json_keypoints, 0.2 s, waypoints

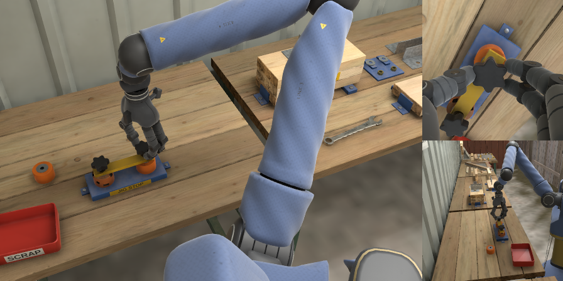R 422 -554 111, 0 0 -100, -90 45 1, 35, tips 0 -33 176, 15 25 178, -15 25 178. Base. Camera 63 290 1035, 14 -69 -71, -98 -20 0
{"arm": {"points": [422.3, -554.4, 231.3, 446.6, -566.2, 111.2, 397.2, -541.6, 111.5], "thumb": [0.0, -33.0, 175.7], "index": [15.2, 24.7, 177.5], "middle": [-15.2, 24.7, 177.7]}, "base": [0.0, 0.0, 0.000]}

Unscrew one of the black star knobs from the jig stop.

{"arm": {"points": [422.5, -555.6, 232.2, 442.5, -556.0, 112.0, 401.2, -554.7, 112.3], "thumb": [0.0, -20.0, 171.9], "index": [15.2, 13.4, 174.3], "middle": [-15.2, 12.1, 173.8]}}
